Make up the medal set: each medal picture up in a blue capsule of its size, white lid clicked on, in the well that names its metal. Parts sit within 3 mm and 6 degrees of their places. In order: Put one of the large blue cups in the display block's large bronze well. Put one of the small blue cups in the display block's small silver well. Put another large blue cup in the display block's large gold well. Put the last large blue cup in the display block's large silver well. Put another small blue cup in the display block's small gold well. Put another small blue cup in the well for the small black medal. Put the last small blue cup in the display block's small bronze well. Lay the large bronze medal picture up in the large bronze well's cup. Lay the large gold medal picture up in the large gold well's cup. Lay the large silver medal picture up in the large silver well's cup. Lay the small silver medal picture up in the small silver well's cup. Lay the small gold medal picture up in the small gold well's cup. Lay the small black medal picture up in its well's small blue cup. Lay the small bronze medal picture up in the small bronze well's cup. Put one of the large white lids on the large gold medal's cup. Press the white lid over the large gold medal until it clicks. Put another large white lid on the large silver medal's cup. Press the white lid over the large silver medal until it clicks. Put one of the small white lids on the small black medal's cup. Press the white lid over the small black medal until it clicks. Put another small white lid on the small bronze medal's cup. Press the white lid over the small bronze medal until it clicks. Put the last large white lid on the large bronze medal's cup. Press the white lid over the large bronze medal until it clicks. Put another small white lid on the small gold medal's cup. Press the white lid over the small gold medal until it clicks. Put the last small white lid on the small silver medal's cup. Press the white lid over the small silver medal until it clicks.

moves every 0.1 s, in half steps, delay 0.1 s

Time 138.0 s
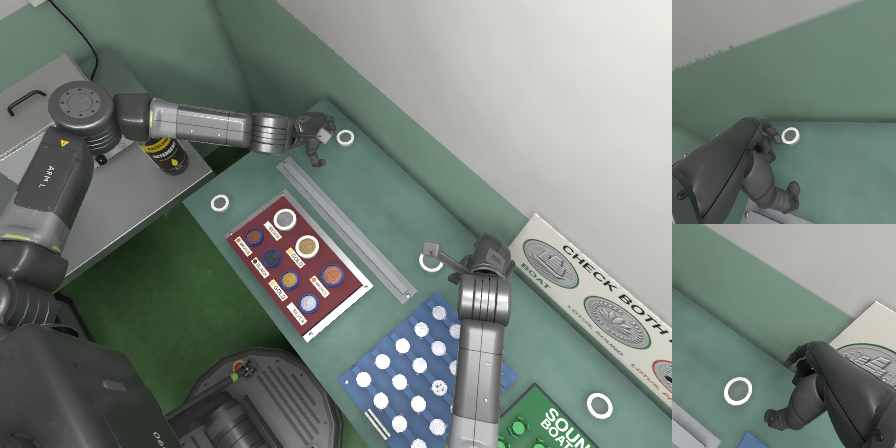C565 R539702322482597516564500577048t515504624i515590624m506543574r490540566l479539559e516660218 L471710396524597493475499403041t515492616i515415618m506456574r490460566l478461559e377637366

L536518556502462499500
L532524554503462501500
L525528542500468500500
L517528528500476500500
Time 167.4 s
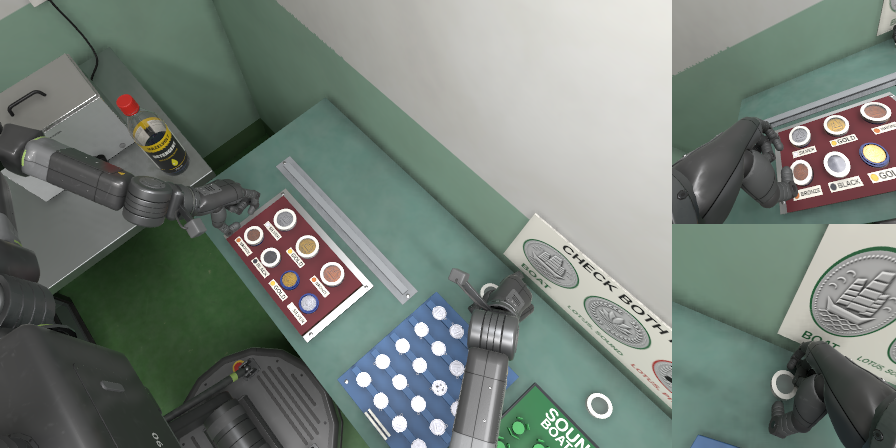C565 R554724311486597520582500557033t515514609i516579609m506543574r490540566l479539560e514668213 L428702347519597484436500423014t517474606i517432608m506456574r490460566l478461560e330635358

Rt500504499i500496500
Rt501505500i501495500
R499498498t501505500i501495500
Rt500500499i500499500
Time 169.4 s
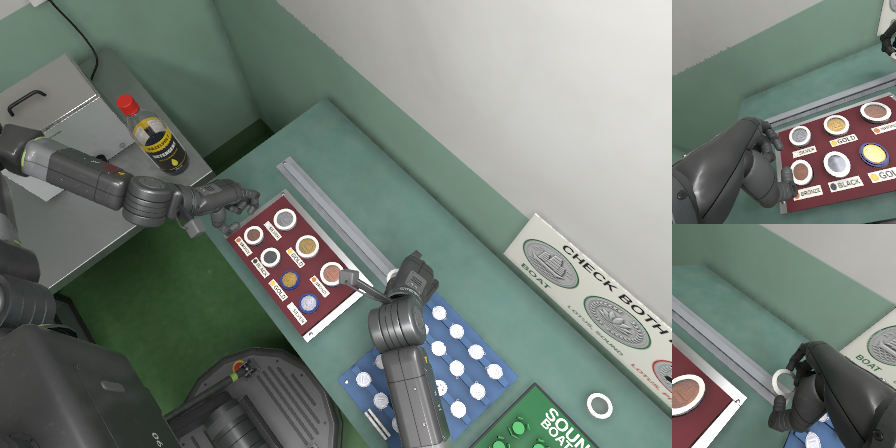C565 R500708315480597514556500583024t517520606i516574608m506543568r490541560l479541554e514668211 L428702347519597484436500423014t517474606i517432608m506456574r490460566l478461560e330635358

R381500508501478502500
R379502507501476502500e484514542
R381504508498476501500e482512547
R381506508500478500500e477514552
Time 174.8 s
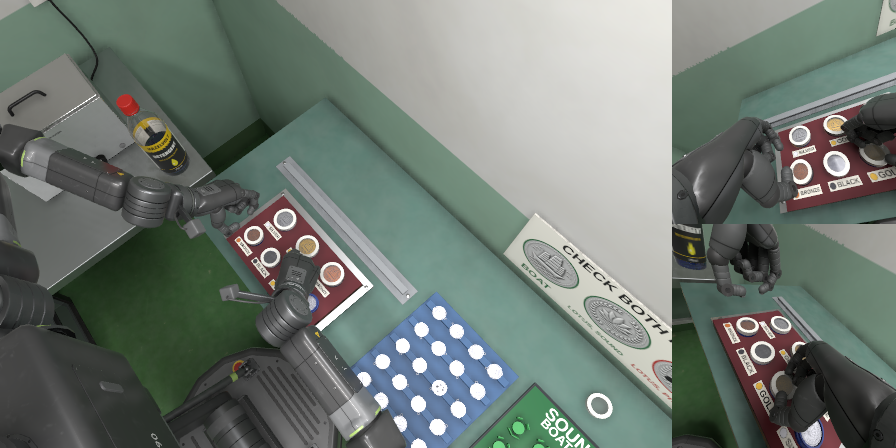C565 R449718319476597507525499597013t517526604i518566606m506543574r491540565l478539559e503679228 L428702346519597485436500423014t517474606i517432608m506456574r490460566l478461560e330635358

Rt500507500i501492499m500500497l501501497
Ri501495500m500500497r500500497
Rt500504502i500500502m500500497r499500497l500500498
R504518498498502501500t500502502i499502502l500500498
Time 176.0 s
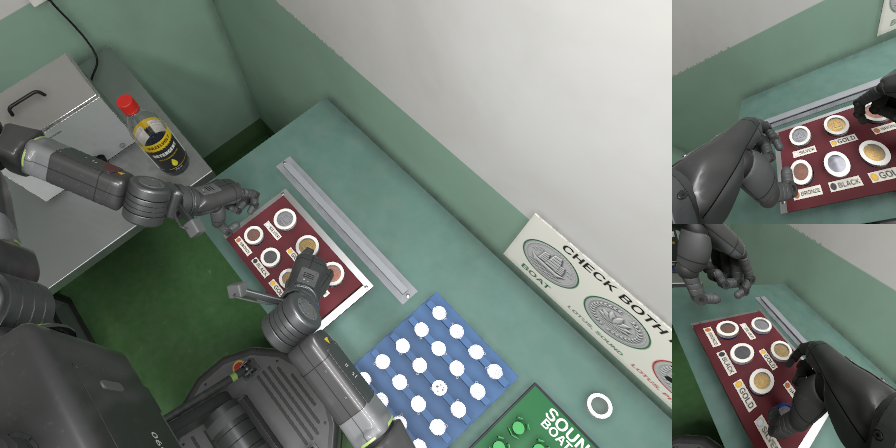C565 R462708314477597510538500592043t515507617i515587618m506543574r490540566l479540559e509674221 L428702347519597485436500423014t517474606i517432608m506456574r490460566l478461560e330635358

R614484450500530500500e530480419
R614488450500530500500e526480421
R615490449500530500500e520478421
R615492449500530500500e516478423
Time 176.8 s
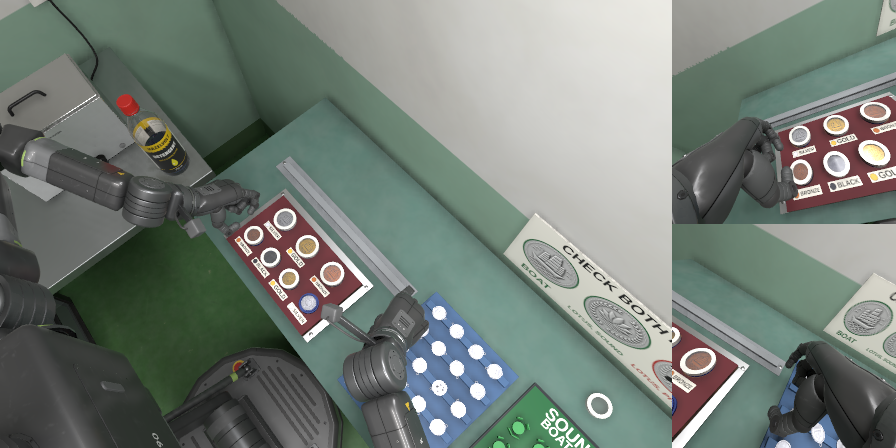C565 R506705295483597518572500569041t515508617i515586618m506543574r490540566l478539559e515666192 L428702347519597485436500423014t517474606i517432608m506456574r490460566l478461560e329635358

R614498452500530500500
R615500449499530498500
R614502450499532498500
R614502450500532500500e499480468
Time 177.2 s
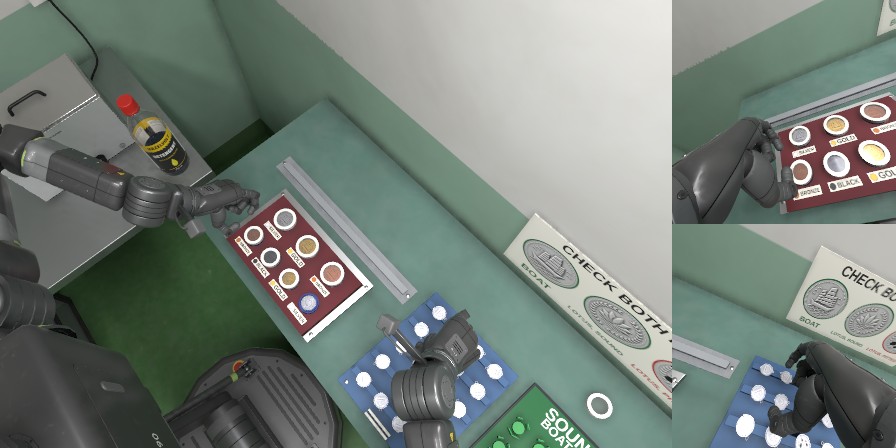C565 R529705286487597521585500553041t515508617i515586618m506543574r490540566l478539559e515663183 L428702347519597485436500423014t517474606i517432608m506456574r490460566l478461560e329635358

R612502451500530500500e500482476
R616502451500530500500e500484480
R614506452500530500500e501490487
R614506452499532498500
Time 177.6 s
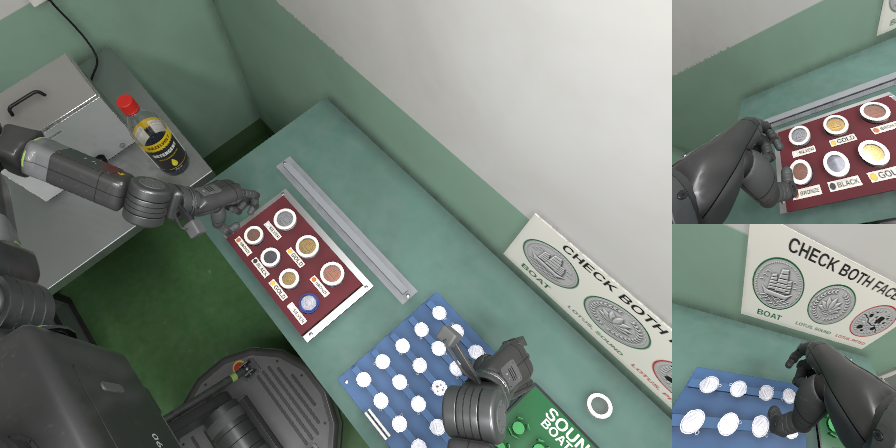C565 R551706277491597523594501535041t515508617i515586618m506543574r490540566l478539559e515660179 L428702347519597485436500423014t517474606i517432608m506456574r490460566l478461560e330635358

R612508451499532498500
R612510453499532498500
R612514453502532499500
R611516454502530499500
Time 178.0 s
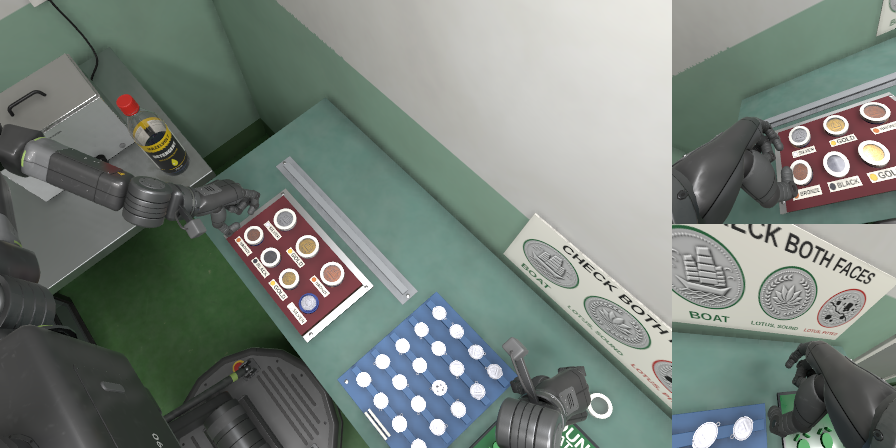C565 R573709268496597525599501515041t515508617i515586618m506543574r490540566l478539559e516660181 L428702347519597485436500423014t517474606i517432608m506456574r490460566l478461560e330635358

R608520453499530498500
R602526458499528498500
R580534467499526498500e504506540
R555536476499520498500
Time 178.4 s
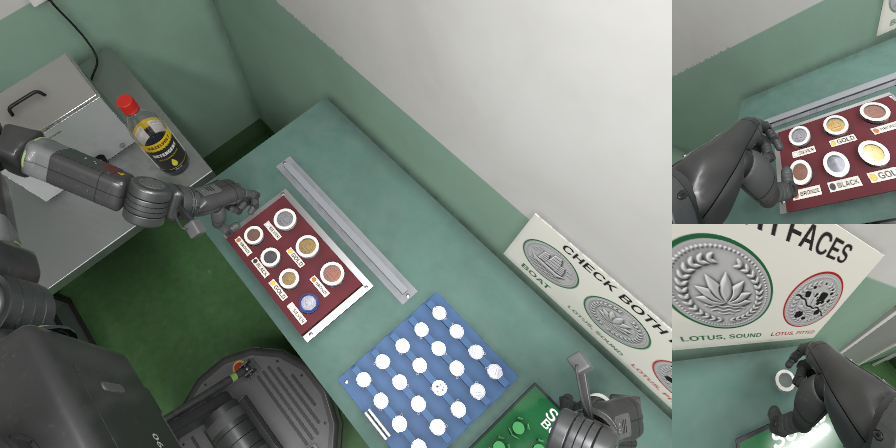C565 R591713260500597525600501498041t515508617i515586618m506543574r490540566l478539559e516661185 L428702347519597485436500423014t517474606i517432608m506456574r490460566l478461560e330635358

R527526488
hold
hold
hold
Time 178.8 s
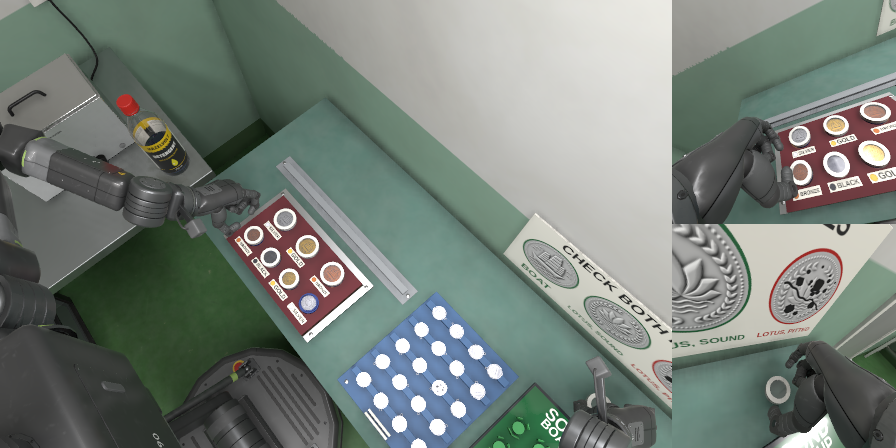C565 R596717258502597525600500492041t515508617i515586618m506543574r490540566l478539559e517662190 L428702347519597485436500423014t517474606i517432608m506456574r490460566l478461560e330635358

hold
hold
hold
R498496501
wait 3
R498516501t500503496i500497496
R498534501t500505492i500495492
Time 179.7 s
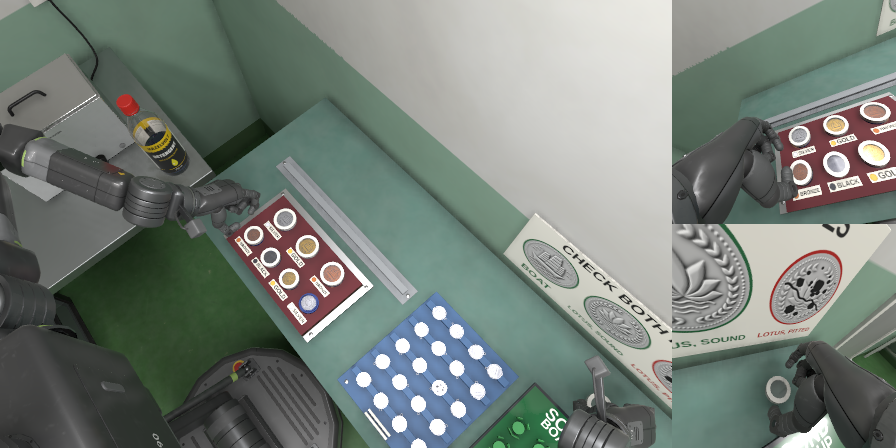C565 R596717258502597524600500492041t515508617i515586618m506543574r490540566l478539559e517662190 L428702347519597485436500423014t517474606i517432608m506456574r490460566l478461560e330635358

R497540499t501505493i500496493
R497530499t501504494i501496494
R498516501t501504496i501495496
Rt501504498
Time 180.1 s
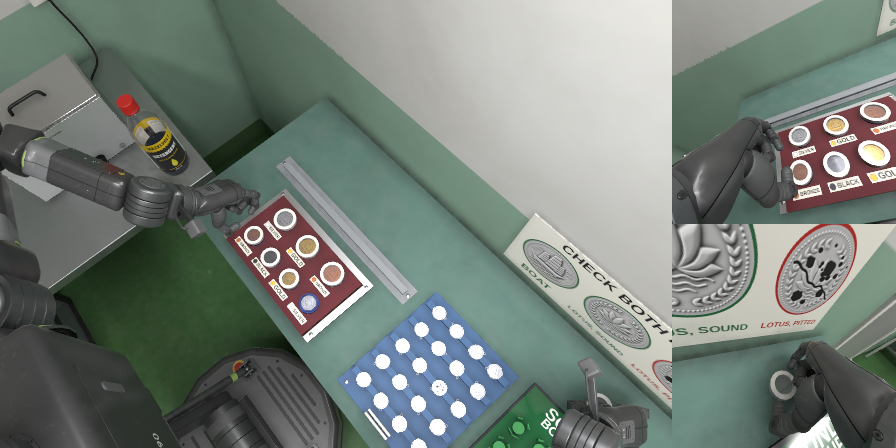C565 R596724259502597525600500492031t515515608i516579609m506543574r490540566l478539559e516665192 L428702347519597485436500423014t517474606i517432608m506456574r490460566l478461560e330635358

R499500498t501505499i501496499
Rt501505499i501495500
R499498498t500505499
Rt500500499i500499500r500500499
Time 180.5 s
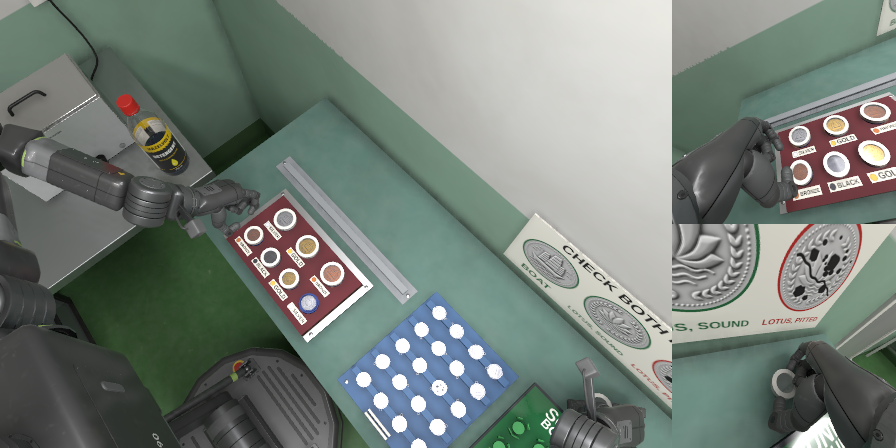C565 R596725259502597524600500492024t517519606i517574608m506543574r490540566l478539559e516665192 L428702347519597485436500423014t517474606i517432608m506456574r490460566l478461560e330635358

R500494500t500501500i500498499m500500497r500500497l501500498
R500488500
R496472502t500503500i500497499m500500497r500500497l501500497
R490456502500496500500m500500497r500500497
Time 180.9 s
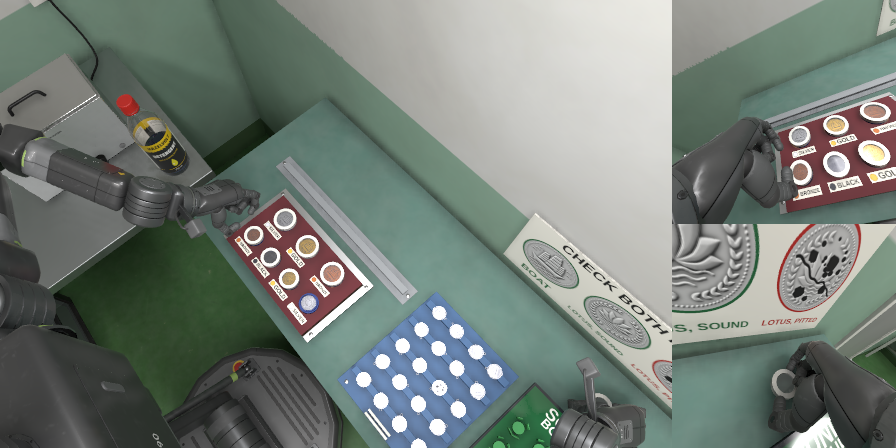C565 R596724259502597524600500492024t517519607i517574607m506543572r490540564l479539558e516665192 L428702347519597485436500423014t517474606i517432608m506456574r490460566l478461560e330635358

R464446512500490500500m500500497l500501498
R433446521500482500500m500500497r500501498l500501498
R406454530501478502500e498482451
R393462536501476502500e496484456
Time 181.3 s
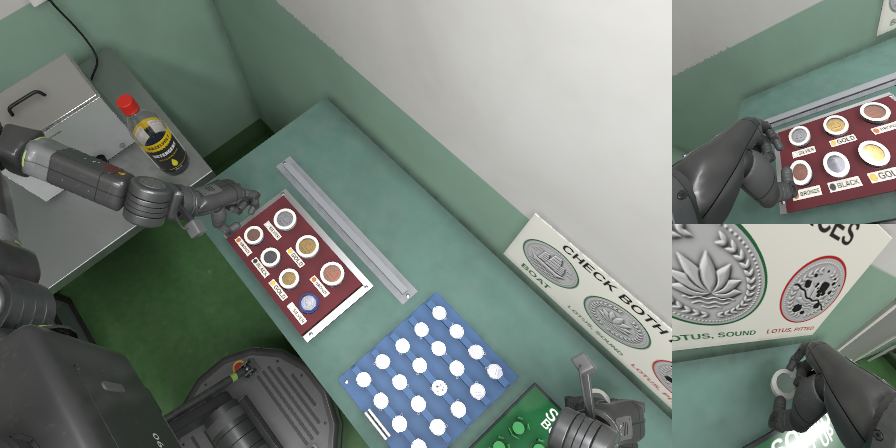C565 R587714261501597524600499499024t516519607i516574607m506543568r490540561l479540555e516661184 L428702347519597485436500423014t517474606i517432608m506456574r490460566l478461560e330635358

R387472541501474502500e495490465
R385478542500474500500e493498475
R382482541500474500500e495500483
R382484541501474502500e497498488
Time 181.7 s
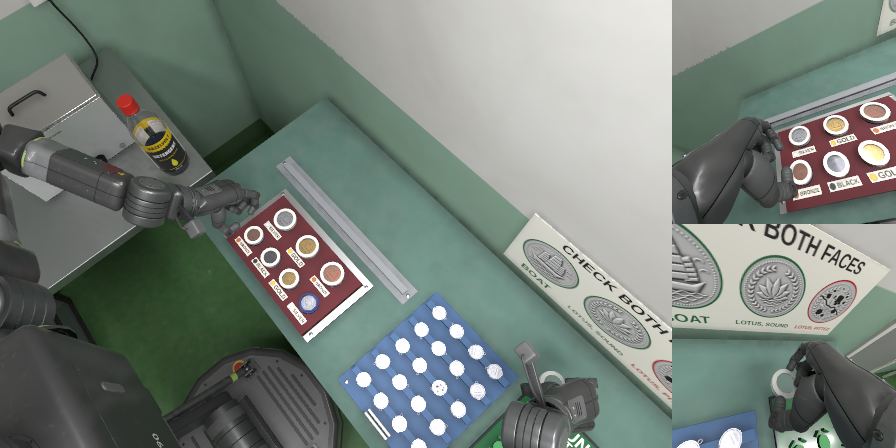C565 R569710268497597524599500514024t516519607i516574607m506543568r490541561l479540555e515660179 L428702347519597485436500423014t517474606i517432608m506456574r490460566l478461560e330635358

R382488541501474502500
R383490543501474502500
R383492543500476500500
R383494543500476500500
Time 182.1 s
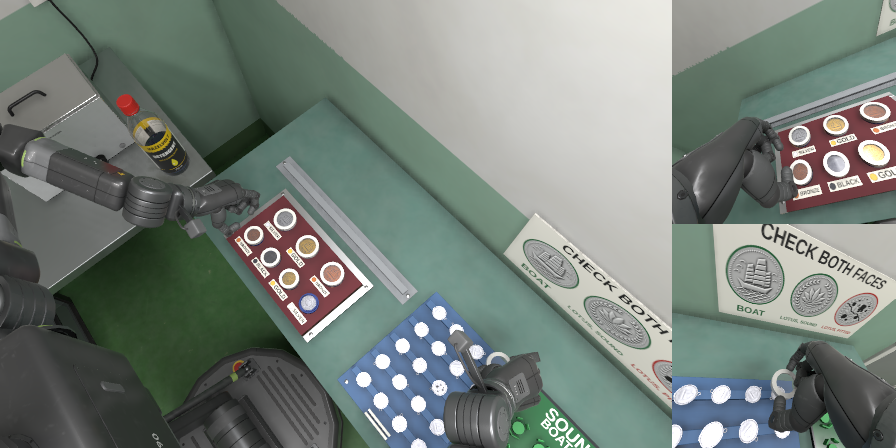C565 R546707276493597524595499530024t516519607i516574607m506543568r490541561l479540555e515661178 L428702347519597485436500423014t517474606i517432608m506456574r490460566l478461560e330635358

R385494542500474500500
R382496541499474503500
R382498541499474503500e502516540
R382500541500474500500e501518548
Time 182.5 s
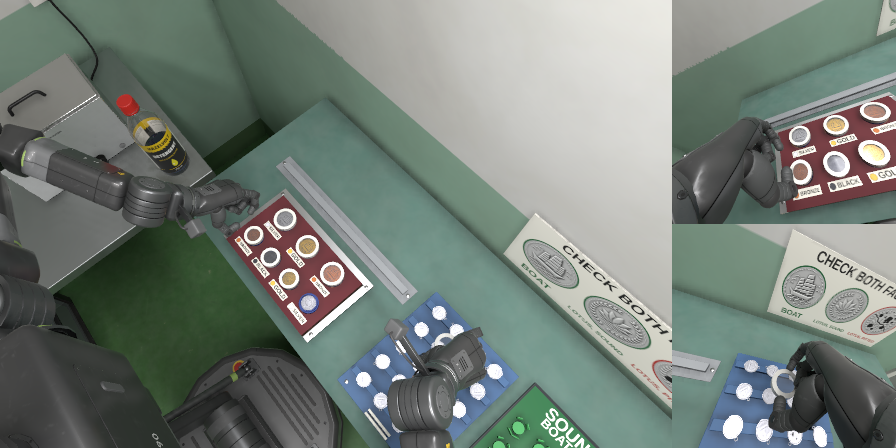C565 R521706285489597522588500547024t516519607i516574607m506543568r490541561l479540555e515665185 L428702347519597485436500423014t517474606i517432608m506456574r490460566l478461560e330635358

R387498541500474500500e499520553
R385502542501474502500e495526559
R387504541501476502500e493528564
R384506540500476500500e489530570
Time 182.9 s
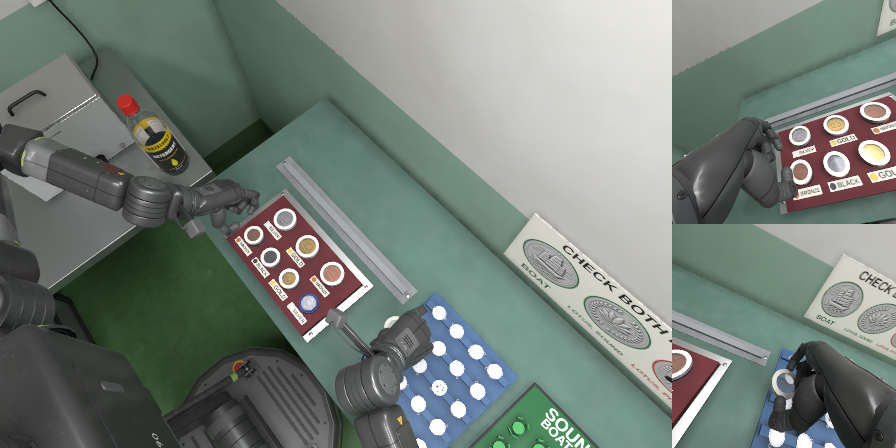C565 R499707293485597520579500561024t516519607i516574607m506543568r490541561l479540555e514670196 L428702347519597485436500423014t517474606i517432608m506456574r490460566l478461560e330635358

R384506540500474500500e483530575
R384508540500474500500e479530577
R389514540501476502500e475530577
R396520537501478502500e470530572
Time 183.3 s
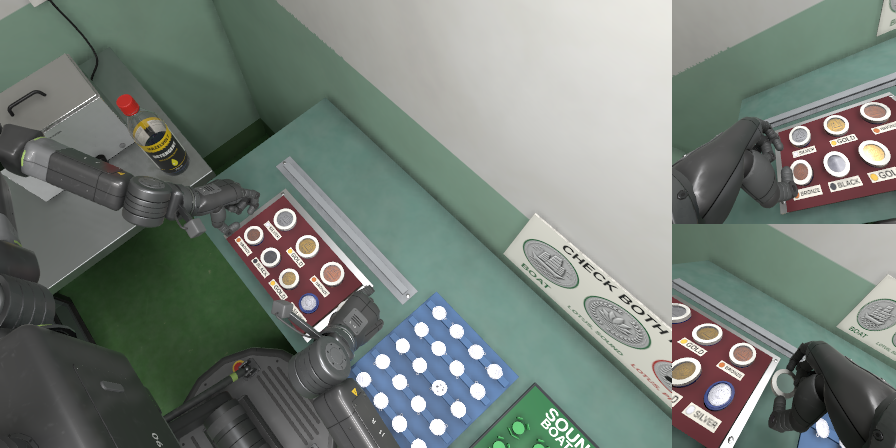C565 R476708301482597517567500574024t516519607i516574607m506543568r490541561l479540555e510676210 L428702347519597485436500423014t517474606i517432608m506456574r490460566l478461560e330635358

R416526528500480500500e471526554
R439528520500484500500e477522536
R467520510
hold
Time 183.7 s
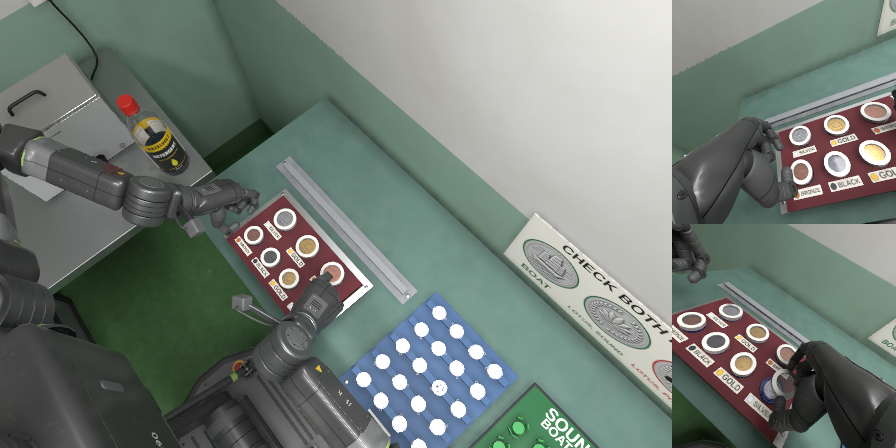C565 R462713306480597514559500581024t516519607i516574607m506543568r490541561l479540555e506679218 L428702347519597484436500423014t517474606i517432608m506456574r490460566l478461560e330635358

hold
hold
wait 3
R503498497
hold
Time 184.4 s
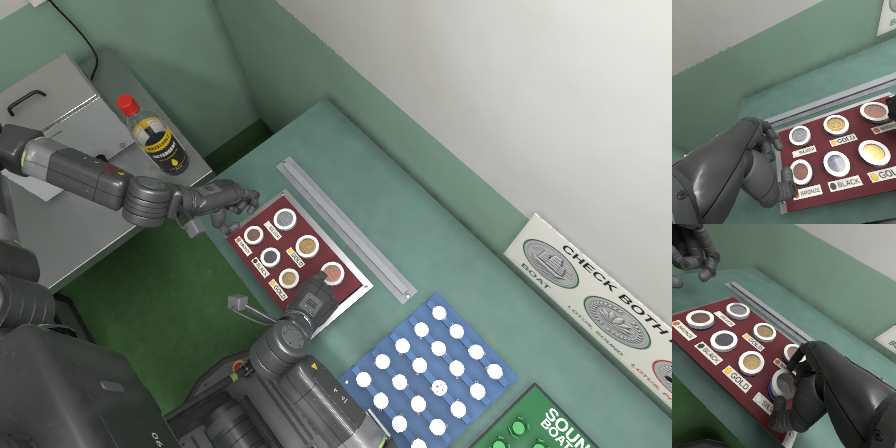C565 R460714307480597514558500582024t516519607i516574607m506543568r490541561l479540555e506680219 L428702347519597484436500423014t517474606i517432608m506456574r490460566l478461560e330635358

hold
hold
R502510499500498500500
R502522499
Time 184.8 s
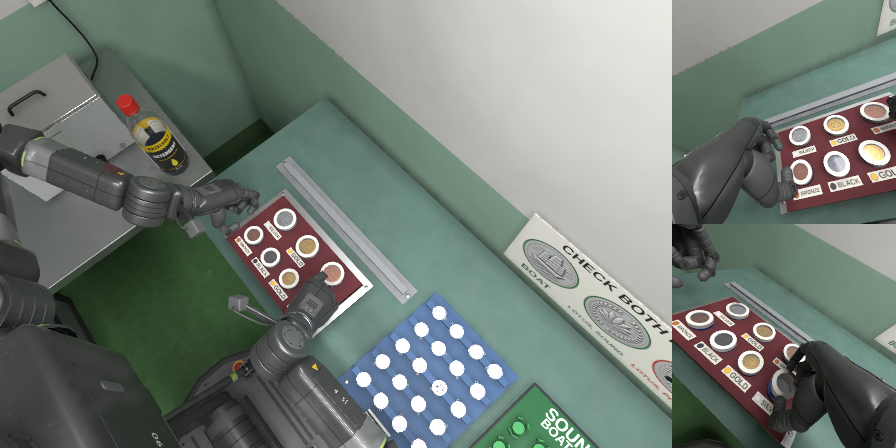C565 R460714307480597514558500582024t516519607i516574607m506543568r490541561l479540555e506680218 L428702347519597484436500423014t517474606i517432608m506456574r490460566l478461560e330635358

R501526497
R501520497
R502512499
R502508499
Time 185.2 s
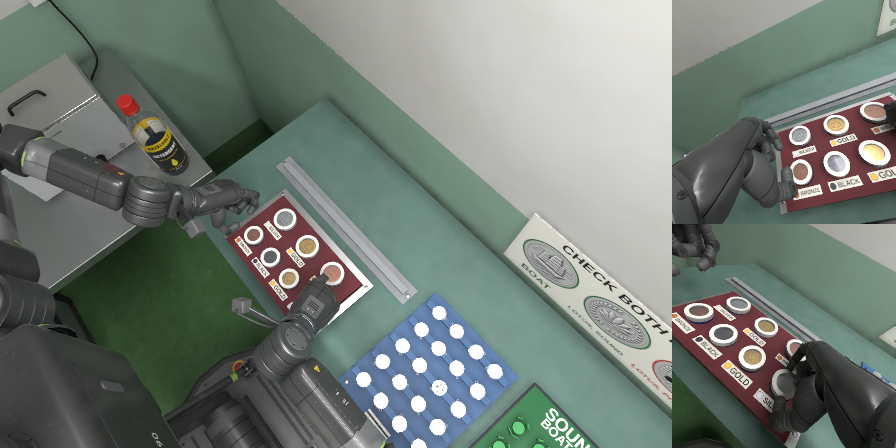C565 R460718307480597514557500582024t516519607i516574607m506543568r490541561l479540555e505682217 L428702347519597484436500423014t517474606i517432608m506456574r490460566l478461560e330635358

hold
hold
hold
R499500498t500502500r500501499
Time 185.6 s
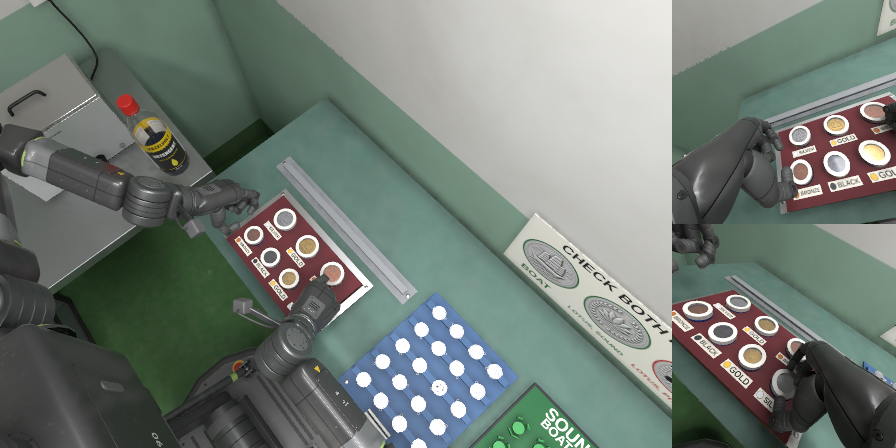C565 R460719307480597514557500582024t516519607i516574607m506543568r490541561l479540555e505682217 L428702347519597484436500423014t517474606i517432608m506456574r490460566l478461560e330635358

Rt500501500i500499500r500500499
Rt500499500i500501500r500499500
R501498497t499499500r500500501
R501488497t499498500i500502500
R502480499
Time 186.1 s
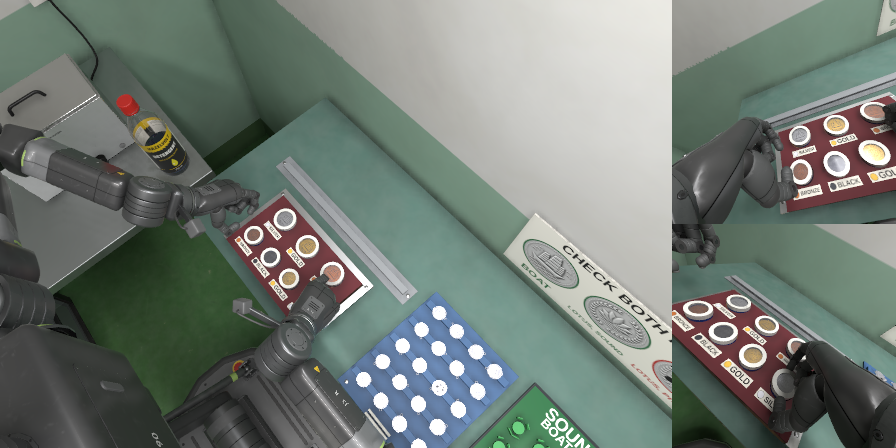C565 R460719307480597514557500582026t516518607i516575607m506543568r490541561l479540554e505682217 L428702347519597484436500423014t517474606i517432608m506456574r490460566l478461560e330635358

R502482499
Rt501499500i500501500m500500503r500500502l500500502
Rm500500504r500499503l500499503
Rm500500505r500499503l500499504
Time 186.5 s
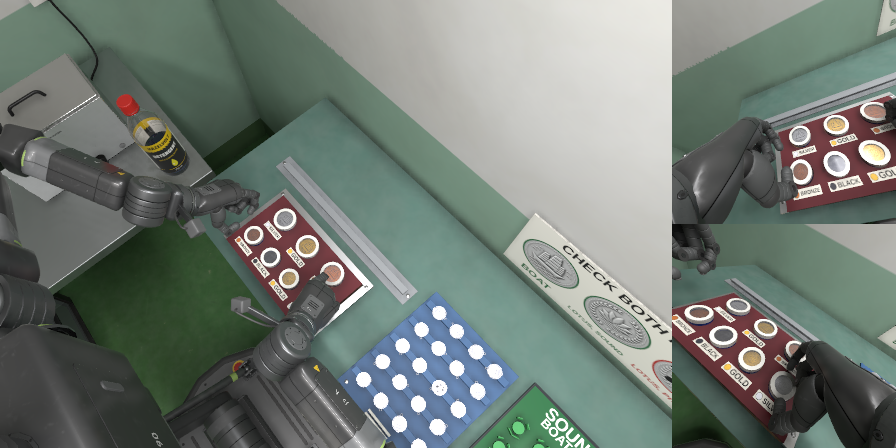C565 R460717307480597514557500582028t516517607i516576607m506543568r490541561l479540555e505682217 L428702347519597484436500423014t517474606i517432608m506456574r490460566l478461560e330635358

hold
Rt500505499i500495500m500500503r500500503l500500502
R499496498
Rt500505500i500495500
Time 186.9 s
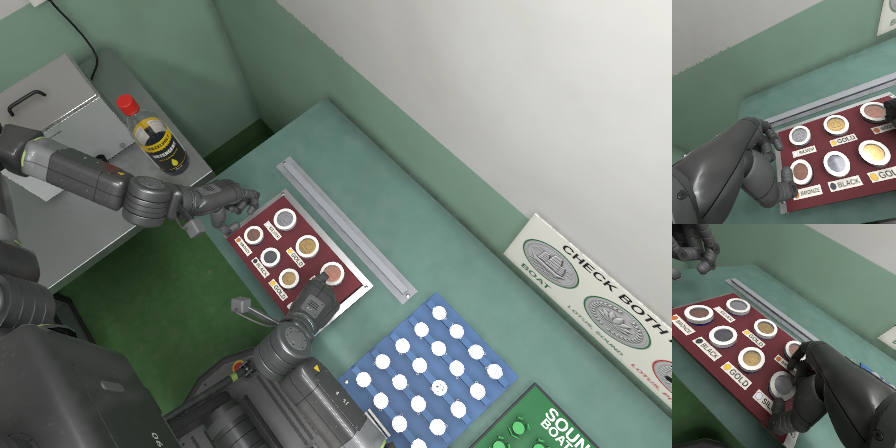C565 R460717307480597514557500582027t516517607i516576607m506543573r490540565l478539559e505682217 L428702347519597484436500423014t517474606i517432608m506456574r490460566l478461560e330635358

R500496500i500495500
R502498499
Rt500501500i500497500
R501504497t501503500
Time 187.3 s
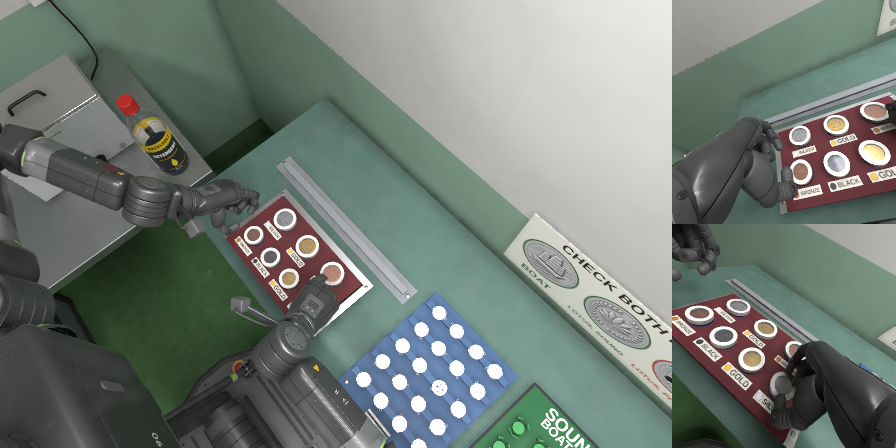C565 R460716307480597514557500582019t516522607i517569608m506543574r490540566l478539559e505682218 L428702347519597484436500423014t517474606i517432608m506456574r490460566l478461560e330635358

R500514496t501504500
R498522496t500502499i500497499m500500499r500500499
R498526495t500505498i501493498m500500497r500500497l501500498
R499530494t500508497i502490496
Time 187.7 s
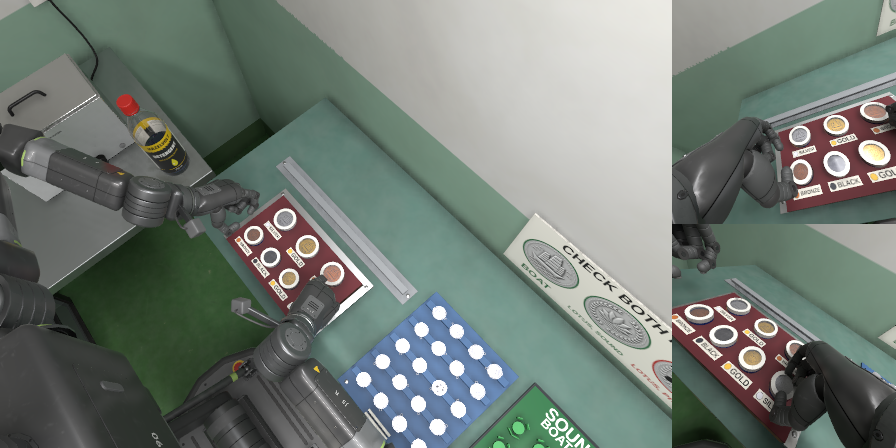C565 R460718307480597515557499582014t518526606i517567607m506543574r490540566l478539559e505682217 L428702347519597485436500423014t517474606i517432608m506456574r490460566l478461560e330635358

Ri501492498m500500497r500500497l501501497
Rt500505501i500498500m500500497r500500497
Rt500502503i499503503m500500497r500500497l500500498
Rt500500503i499504503m500500497r500500497l500500498
